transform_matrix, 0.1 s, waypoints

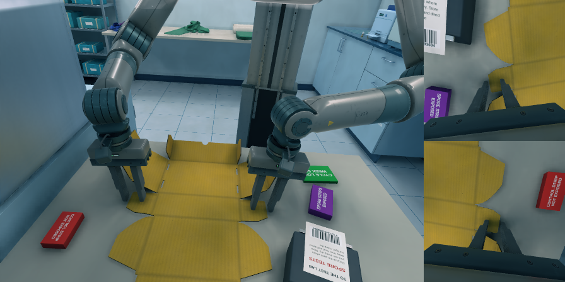R 589 -267 17, -2 8 -100, 25 -96 -8, 35. L 506 63 18, 2 -8 -100, 25 -96 8, 35. Base. Camera 954 46 488, -80 -23 -55, -30 95 4
right matrix: 0.968 0.250 -0.023 0.589 0.251 -0.965 0.076 -0.267 -0.003 -0.079 -0.997 0.017; gripper: 0.035
left matrix: 0.968 0.250 0.020 0.506 0.251 -0.965 -0.078 0.063 0.000 0.080 -0.997 0.018; gripper: 0.035
base: 0.000 0.000 0.000

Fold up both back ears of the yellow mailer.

right matrix: 0.968 0.250 -0.019 0.588 0.251 -0.966 0.068 -0.264 -0.001 -0.070 -0.998 0.012
left matrix: 0.966 0.258 0.018 0.507 0.258 -0.963 -0.073 0.059 -0.001 0.075 -0.997 0.015
